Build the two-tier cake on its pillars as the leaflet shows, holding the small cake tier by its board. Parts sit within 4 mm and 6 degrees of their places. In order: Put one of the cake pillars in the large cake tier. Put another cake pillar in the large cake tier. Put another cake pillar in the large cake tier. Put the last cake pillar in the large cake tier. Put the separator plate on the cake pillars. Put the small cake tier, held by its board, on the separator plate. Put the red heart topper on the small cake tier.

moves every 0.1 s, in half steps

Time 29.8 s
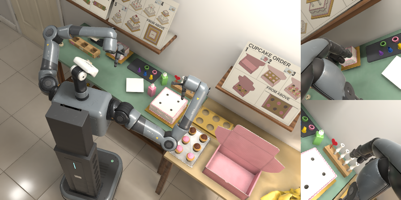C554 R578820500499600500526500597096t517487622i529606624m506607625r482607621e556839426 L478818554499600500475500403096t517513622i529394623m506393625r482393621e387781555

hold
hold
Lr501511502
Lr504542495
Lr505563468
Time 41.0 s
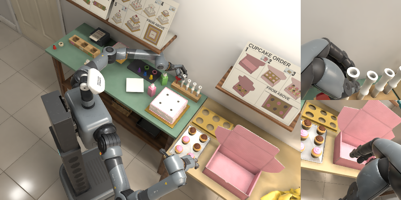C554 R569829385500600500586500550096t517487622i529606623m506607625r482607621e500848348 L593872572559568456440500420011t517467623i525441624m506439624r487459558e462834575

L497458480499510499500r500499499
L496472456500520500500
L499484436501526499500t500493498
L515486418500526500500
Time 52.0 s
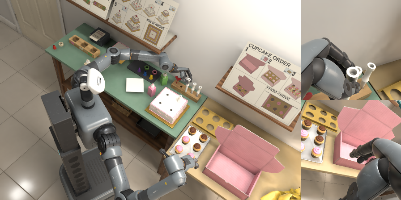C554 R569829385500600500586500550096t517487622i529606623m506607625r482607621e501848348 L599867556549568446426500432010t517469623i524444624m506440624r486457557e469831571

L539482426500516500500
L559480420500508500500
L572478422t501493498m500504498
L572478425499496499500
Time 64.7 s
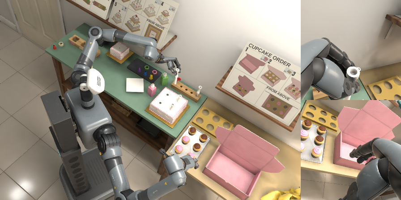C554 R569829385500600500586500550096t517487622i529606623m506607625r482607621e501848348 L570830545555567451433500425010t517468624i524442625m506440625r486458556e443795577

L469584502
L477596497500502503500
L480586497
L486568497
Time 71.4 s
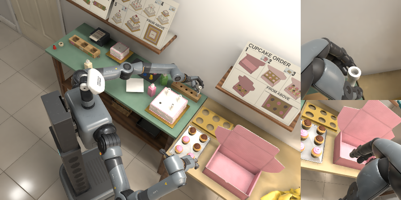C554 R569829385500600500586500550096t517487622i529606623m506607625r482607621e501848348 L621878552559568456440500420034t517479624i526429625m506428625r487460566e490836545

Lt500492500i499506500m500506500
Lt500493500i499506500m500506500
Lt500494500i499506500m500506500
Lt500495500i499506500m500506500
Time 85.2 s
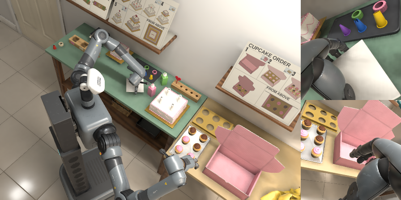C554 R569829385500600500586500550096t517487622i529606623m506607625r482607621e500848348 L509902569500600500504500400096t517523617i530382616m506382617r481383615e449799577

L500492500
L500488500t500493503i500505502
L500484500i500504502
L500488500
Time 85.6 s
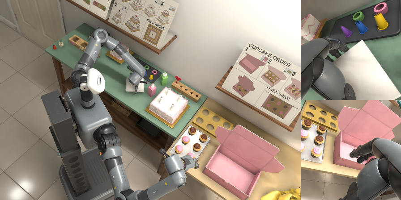C554 R569829385500600500586500550096t517487622i529606623m506607625r482607621e500848348 L509900569500600500504500400096t517523617i530383616m506382617r481383615e448798577

L500494500r500502501
hold
hold
L501478499500504500500
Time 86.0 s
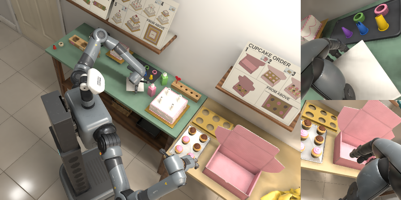C554 R569829385500600500586500550096t517487622i529606623m506607625r482607621e500848348 L509898569499600500504500400096t517523617i530383616m506382617r481383615e447798577

L504456499500508500500
L511434494501516499500
L520422489500524500500
L533418479500524500500e480466488
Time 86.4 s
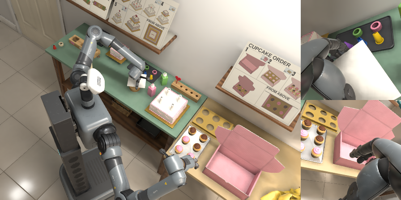C554 R569829385500600500586500550096t517487622i529606623m506607625r482607621e500848348 L512883568500600500490500400096t517523617i530383616m506382617r481383615e441793576

L544424468500522500500e500468483
L556436457500518500500e524476479
L563448450500514500500e544480477
L569460444500514500500
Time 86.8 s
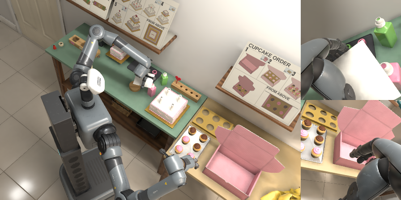C554 R569829385500600500586500550096t517487622i529606623m506607625r482607621e501848348 L525870558500600500477500403096t517523617i530383616m506382617r481383615e445787572

L571470442500516500500
L573478440500518500500
L574484442500522500500i500503502r500503501
L576492443499526499500
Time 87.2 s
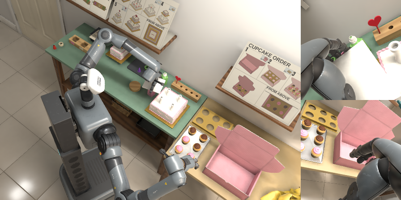C554 R569829385500600500586500550096t517487622i529606623m506607625r482607621e500848348 L542866545499600500462500407096t517523617i530383616m506382617r481383615e459786565

L576496443499528499500
L571496447499526499500t500493503m500502501
L564498454500524497500
L547500465500518497500e529504475
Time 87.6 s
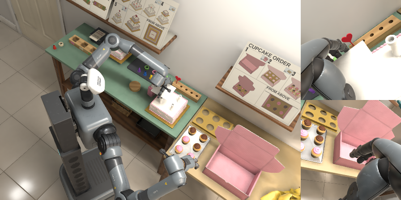C554 R569830385500600500586500550096t517487622i529606623m506607625r482607621e501848348 L557865534499600500446500416096t517523617i530383617m506383618r481383615e470789558

L531500478499512499500
L516498490499506499500
Lr500503501
Lr500503501
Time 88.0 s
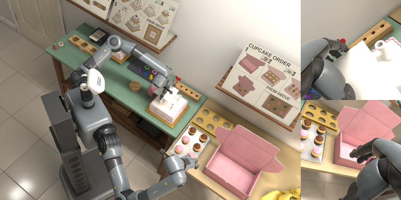C554 R569829385500600500586500550096t517487622i529606623m506607625r482607621e501848348 L560865532500600500442499418096t517523617i530383617m506383618r481383615e473789556

hold
hold
hold
L513502490500502497500
L526504481
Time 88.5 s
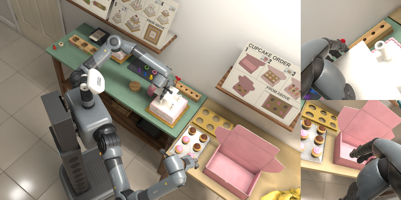C554 R569829385500600500586500550096t517487622i529606623m506607625r482607621e501848348 L561866531501600500442500419096t517523617i530383617m506383618r481383615e474789555

L534508475499500496500
L536510476499500496500
L524514482499502496500
L513518490
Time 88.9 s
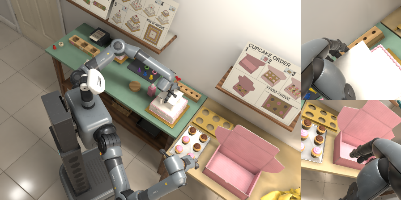C554 R569830385500600500586500550096t517487622i529606623m506607625r482607621e501848348 L568868526503600499441501419096t517523617i530383617m506383618r481383615e479792551

L503522497
L500522500t500494503i500502501r500502501
Lt500498501i500501500m500501500r500501500
L500504500t500501500i500499500m500499500r500499500
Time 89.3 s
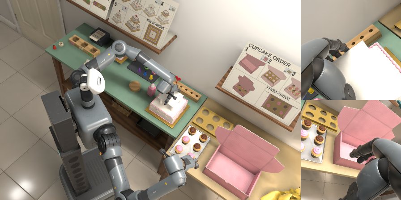C554 R569829385500600500586500550096t517487622i529606623m506607625r482607621e501848348 L568872526504600499441501419096t517524617i530382616m506383618r481383615e480794551

Lt500501500i500499499m500498499r500499499
Lt500502499i500498498m500497498r500498498
Lt500503498i500498498m500497498r500498498
Lt500506494i501493495m500494496r499493495
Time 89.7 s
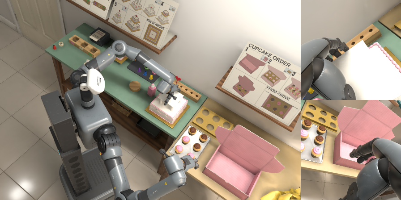C554 R569829385500600500586500550096t517487622i529606623m506607625r482607621e501848348 L568872526504600499441501419096t517526616i531380615m506380616r481381613e480794551

Lt500506493i501493495m500494495r499493495
Lt500505495m500495496r499494496
Lt500505495
Lt500503497
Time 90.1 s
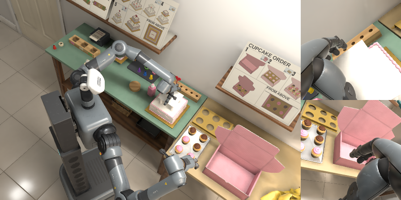C554 R569829385500600500586500550096t517487622i529606623m506607625r482607621e501848348 L568872526504600499441501419096t517533609i531374610m506373611r480373608e480794551

Li500501500
Lt500501499
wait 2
L500478500
L500454500
L500434500
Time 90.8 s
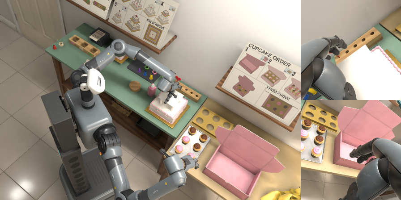C554 R569830385500600500586500550096t517487622i529606623m506607625r482607621e501848348 L568866526504600499441501419096t517533609i531374610m506373611r480373608e479792551

L499426501
L499438501
L500456500
L500478500
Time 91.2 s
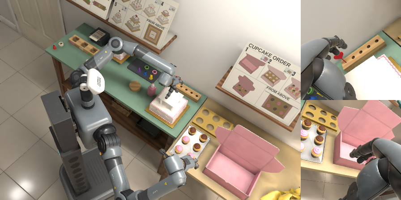C554 R569829385500600500586500550096t517487622i529606623m506607625r482607621e501848348 L568854526504600499441501419096t517533609i531374610m506373611r480373608e476788551

hold
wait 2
L500500500t505497502i500499499m500499500
Lt529479509i501494497m500496500r500499499
Lt558444504i501488492m500488498r499494497
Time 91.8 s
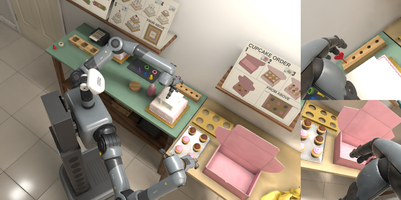C554 R569829385500600500586500550096t517487622i529606623m506607625r482607621e501848348 L568853526504600499441501419096t527528612i532372609m506371611r480373607e476788551

Lt559411483i502486489m500480493r499491496
Lt522396461i501490490m500481492r499486492
Lt483417461m500490495r499491494
Lt474455479i500498498
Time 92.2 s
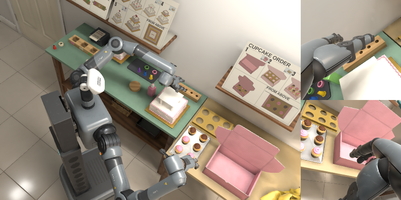C554 R569829385500600500586500550096t517487622i529606623m506607625r482607621e501848348 L568853526504600499441501419045t579414581i533358597m506349603r478358600e476788551

Lt485486494i500502502m500501501
Lt496498500i498518513m500511508r500504503
Lt501502502i496541515m500533515r502521512
Lt503504504i495549506m500551510r504542513
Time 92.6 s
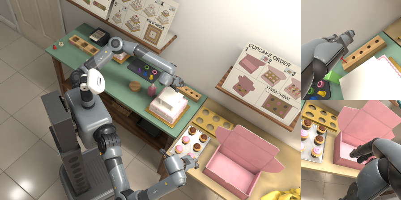C554 R569829385500600500586500550096t517487622i529606623m506607625r482607621e501848348 L568853526504600499441501419013t564401576i531379610m506364613r479366605e476788551

Lt503504503i496539496m500548498r504548503
Lt502503502m500529495r503538494
Li499508497m500512497r502520493
Li500503498m500505498
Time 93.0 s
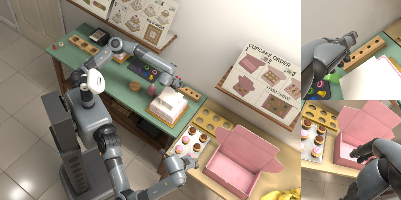C554 R569829385500600500586500550096t517487622i529606623m506607625r482607621e501848348 L568853526504600499441501419000t566405579i527418606m506412613r484418606e476788551

Lm500503498
Rt505503501i500503499 Lr500501500
Rt534523502i501509496m500508499r500503499
Rt557553490i503524486m500520496r499512495
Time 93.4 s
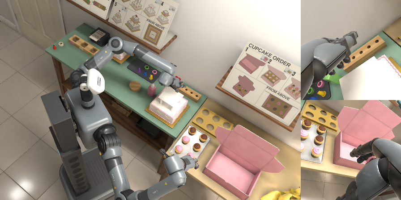C554 R569829385500600500586500550096t528493624i529609622m506609624r482608621e501848348 L568853526504600499441501419000t567405579i527419605m506415611r484421605e476788551

Rt552579469i504531477m500537484r498524488
Rt515587454i503527476m500534480r497526484
Rt486564463i502514486m500518488r498523482
Rm500509491
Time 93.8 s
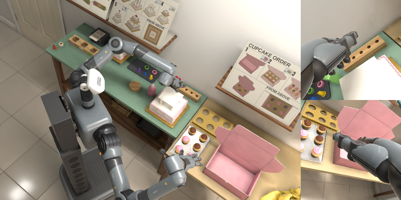C554 R569829385500600500586500550038t575590580i533640601m506648606r479637604e501848348 L568853526504600499441501419000t567405579i527419605m506415611r484421605e476788551

Rt487511495
Rt497502500i498485509m500493505r500498502
Rt502498502i496461513m500468516r502480513
Rt501497503i495449505m500448511r504457514
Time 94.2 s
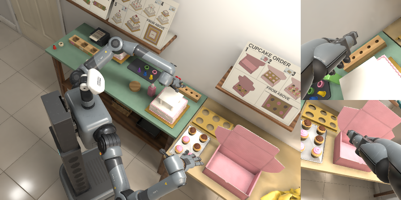C554 R569829385500600500586500550014t564599576i531621611m506638613r479636604e501848348 L568853526504600499441501419000t567405579i527419605m506415611r484421605e476788551

Ri496461495m500451500r505449504
Rt501497502m500470495r503461494
Rt503497501i499493496r502480494
Rm500494497r501492497
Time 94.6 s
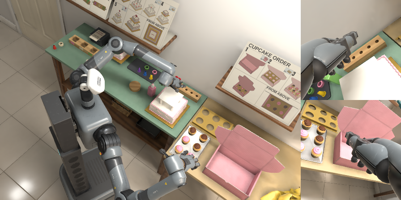C554 R569829385500600500586500550000t565596579i527582606m506588614r484582607e501848348 L568853526504600499441501419000t567405579i527419605m506415611r484421605e476788551

hold
hold
R500498508496494499500
R501496521493484496500
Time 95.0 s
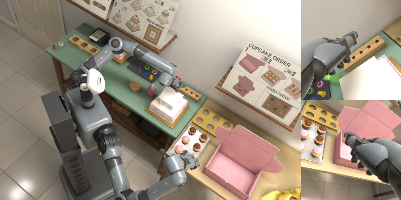C554 R569829385500600499585500552000t566595579i527581605m506585611r484579606e501848348 L568853526504600499441501419000t567405579i527419605m506415611r484421605e476788551

R502494534487474493500e520492506
R504494547480464491500e532488510
R502492559476454490500e535482510
R499490568472444486500e538476513
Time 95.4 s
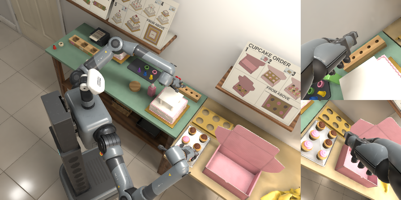C554 R570828395508599487569504573000t567595579i527581605m506585611r484579606e507845350 L568853526504600499441501419000t567405579i527419605m506415611r484421605e476788551

R495486575468436481500e539472515
R491486579462428481500e545464518
R486486580456422478500e545458520
R483486580455418477500e541452522
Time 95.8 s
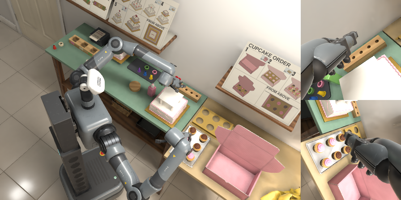C554 R569825412535589470523522595000t567595579i527581605m506585611r484579606e516837354 L568853526504600499441501419000t567405579i527419605m506415611r484421605e476788551

R481486578449414477500e535442519
R476488570447412477500e529436522
R475490563445412478500e522436520
R474492556442412481500e514432517
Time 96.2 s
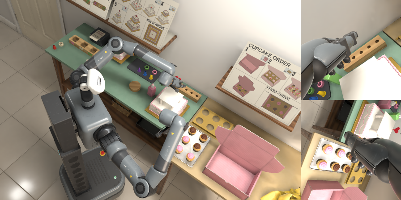C554 R566821428570567474471560575000t567595579i527581605m506585611r484579606e523823358 L568853526504600499441501419000t567405579i527419605m506415611r484421605e476788551

R474498545441414485500e504430516
R473500532441416488500e493434510
R473502521442420492500e483438505
R474506511445426498500e475442500
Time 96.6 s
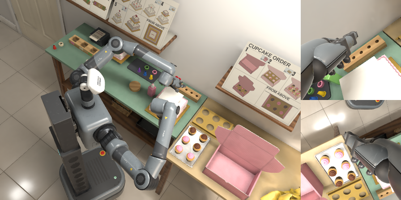C554 R560820436585552498448585513000t567595579i527581605m506585611r484579606e521808361 L568853526504600499441501419000t567405579i527419605m506415611r484421605e476788551

R477510500449432502500e466446500
R477512491453438506500e459452495
R476514484457442511500e455460494
R476512478463448514500e451468489
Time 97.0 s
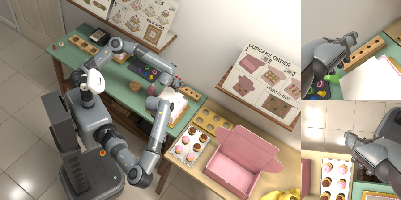C554 R555823436579558519453577457000t567595579i527581605m506585611r484579606e513797360 L568854526504600499441501419000t567405579i527419605m506415611r484421605e476788551

R476516476469454517500e452476488
R476516476474458519500e455486485
R475514477480462520500e456492487
R476514478486466517500e459498487
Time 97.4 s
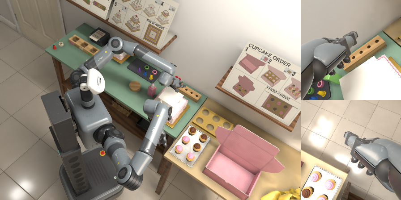C554 R549827431562573530463560429000t567595579i527581605m506585611r484579606e502793357 L568853526504600499441501419000t567405579i527419605m506415611r484421605e476788551

R479514481490472515500e463502488
R480510486493476513500e469502491
R483510488494480511500e475504491
R486508491497484511500e482504493
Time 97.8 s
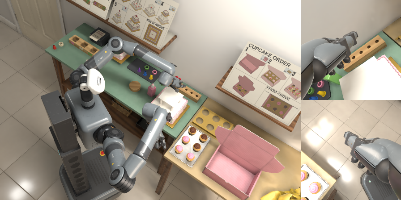C554 R544830428548580536473552419000t567595579i527581605m506585611r484579606e494793355 L568853526504600499441501419000t567405579i527419605m506415611r484421605e476788551

R490504493498490507500e489506494
R494502497500496503500e494502497
hold
hold
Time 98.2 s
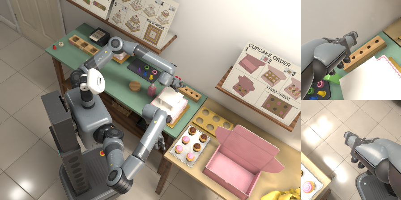C554 R542830427543582538475551418000t567595579i527581605m506585611r484579606e493794354 L568853526504600499441501419000t567405579i527419605m506415611r484421605e476787551

L497502500500498500500
L483506497500494500500
L463512494500488503500
L442518492499480504500
